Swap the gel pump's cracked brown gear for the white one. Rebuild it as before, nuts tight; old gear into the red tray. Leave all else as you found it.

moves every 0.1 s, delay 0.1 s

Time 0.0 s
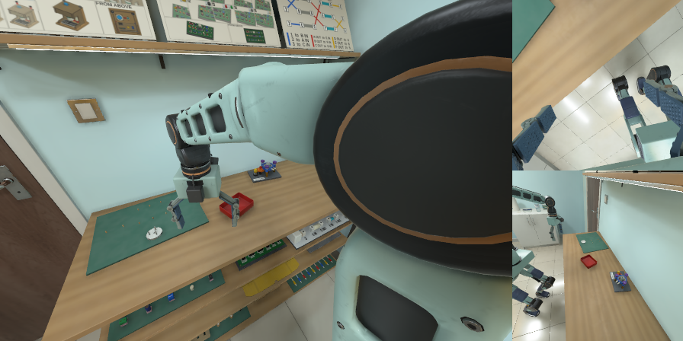C531 R465597337500600500600500505138e521507272

hold
R500498500
R500493500e500493500
R500486500e500486500
R500481500e500481500
R500476500e500480499
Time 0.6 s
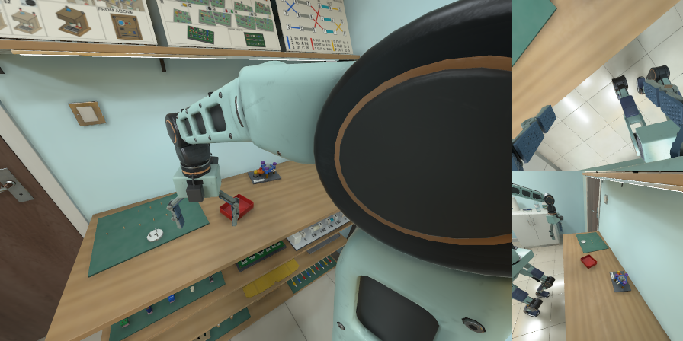C531 R465596337500600500600500505138e521507272

R500476500e500479499
R500477500e500479500
R500479500e500479500
R500480500e500479500
R500480500e500479500
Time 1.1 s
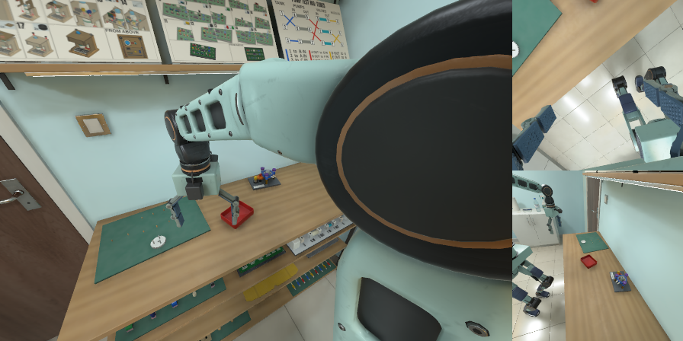C531 R465595337500600500600500505138e521507272

R500480500e500479501
R500479500e500479500
R500480500e500479500
R500479500e500479500
R500480500e500479500
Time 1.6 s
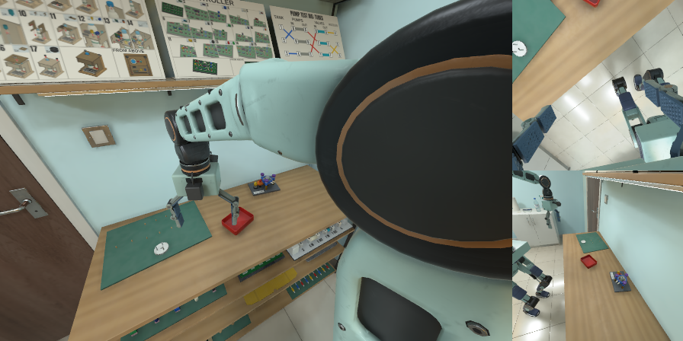C531 R465595337500600500600500505138e521507272

R500480500e500479500
R500483500e500479501
R500489500e499483501
R500495500e499491501
hold
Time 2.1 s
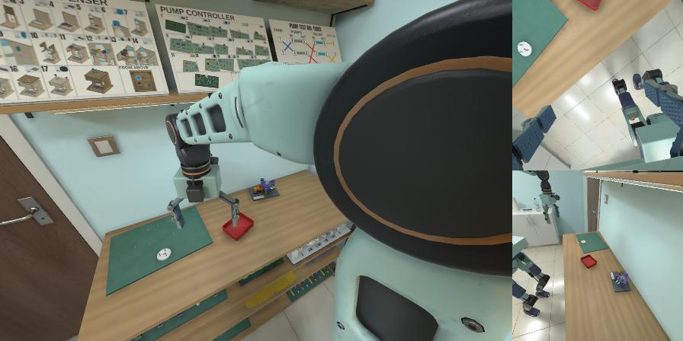C531 R465597337500600500600500505138e521507272

hold
hold
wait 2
R500500500 B501498501
B504495502
B508491503
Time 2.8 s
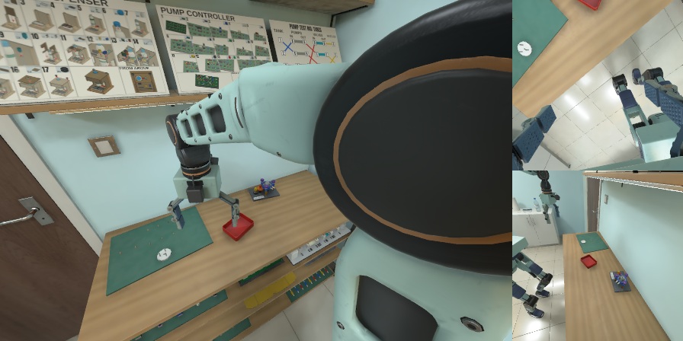C531 R465597337500600500600500505138e521507272

B511487504
B513483505
B515479506
B518476507
B521474508
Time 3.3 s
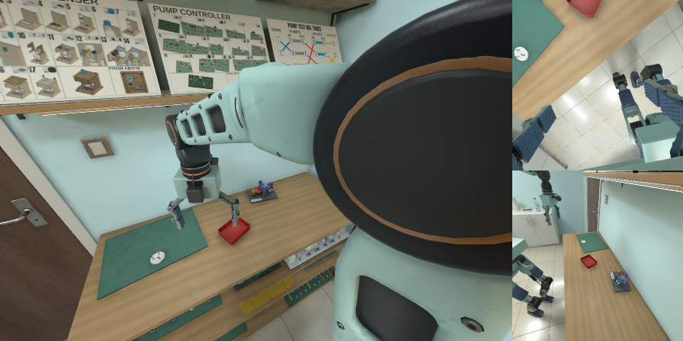C531 R465597337500600500600500505138e521507272

B523472509
B524469509
B526466510
B528464511
B529463512
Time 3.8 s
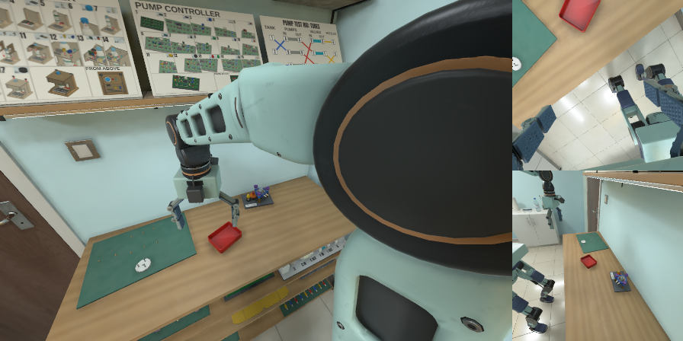C531 R465597337500600500600500505138e521507272

B530463512
B530463511
B530462511
B530462512
B529463512
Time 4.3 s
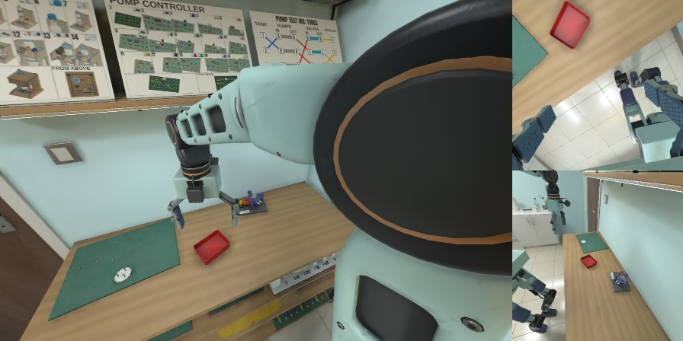C531 R465597337500600500600500505138e521507272

B528464511
B528464511
B527466511
B525468510
B523471509
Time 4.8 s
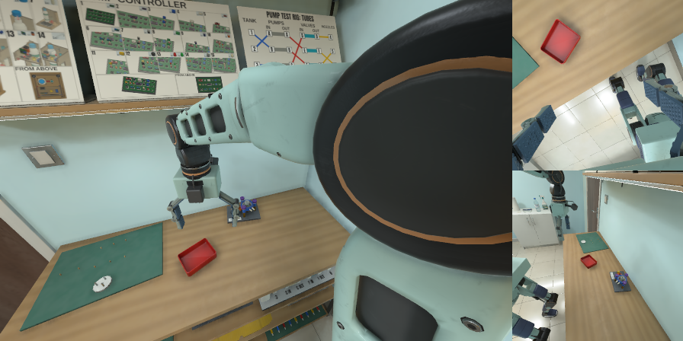C531 R465597337500600500600500505138e521507272

B521474508
B518477507
B515480506
B513483505
B511486504
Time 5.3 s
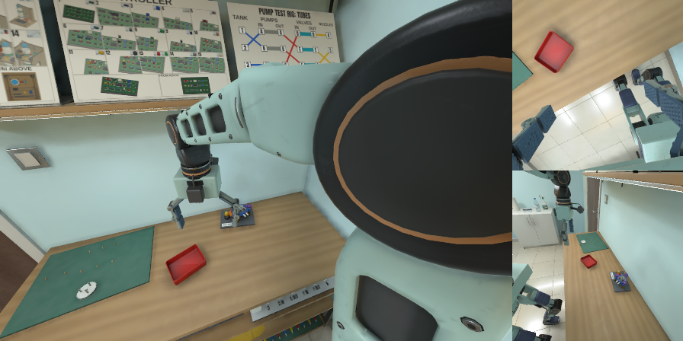C531 R465597337500600500600500505138e521507272

B508490503
B504494502
hold
hold
hold
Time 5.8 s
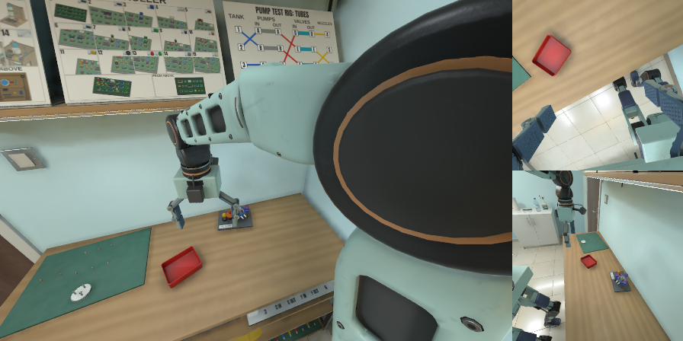C531 R465597337500600500600500505138e521507272

hold
R500501501500501500460
R502506508500507500460
R503513516500514500460
R505522526500523500460
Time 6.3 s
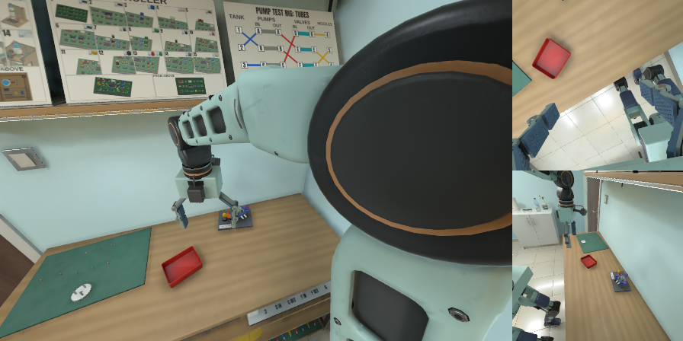C531 R466599341500600500600500495116e520508275

R507528533500529500460
R508531538500533500460
R508532539500534500460
R507532539501534500460
R507530539501535500473
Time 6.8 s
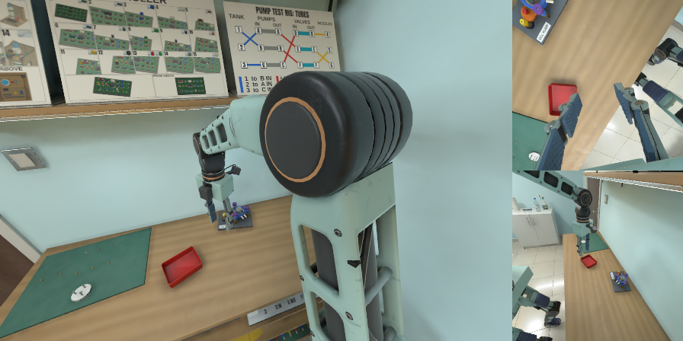C531 R470616360500600499579499439044e512514291

R508528540501536500500
R509526542501537500500
R508523544501538500500
R509521545501540500500
R509518546501541500500
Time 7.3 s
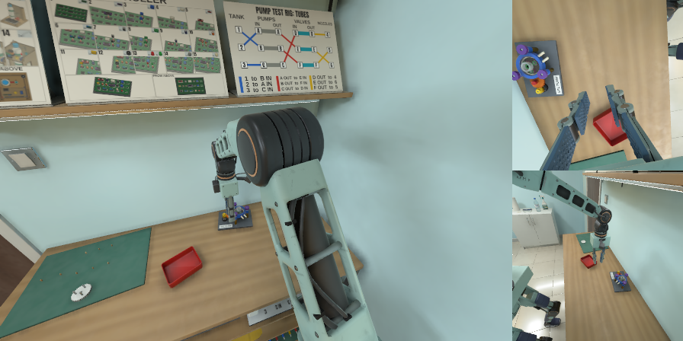C531 R475630383500600499520499402031e504525309

R509515548501542500500
R509513547501541500500
R509511544501539500500
R507509537502533500500
R505508530502527500500
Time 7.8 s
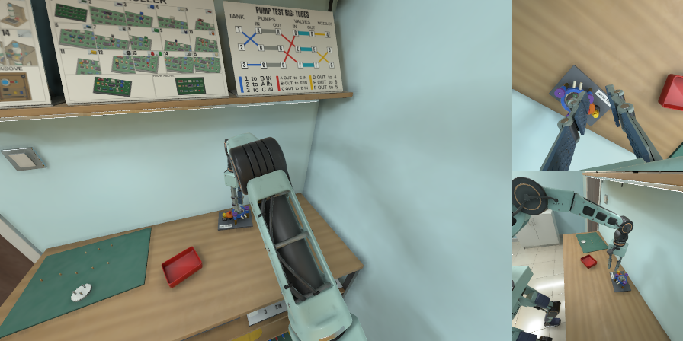C531 R480636407500600499449499414031e499543325

R503505521501519500500
R503503513501511500500
R501502506501505500500
R500501502
R500500500500500500500
